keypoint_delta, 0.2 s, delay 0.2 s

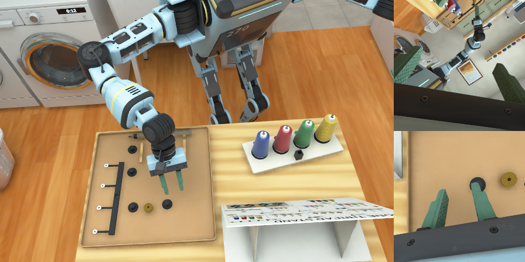R -127 921 409, 12 87 -48, -97 -1 -25, 36. L 541 690 644, -91 38 -15, -19 -73 -65, 110. Base. Camera 1008, -5 83 56, 100 6 0

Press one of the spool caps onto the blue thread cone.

R469510482501501500501501500 L500500500 B500500500
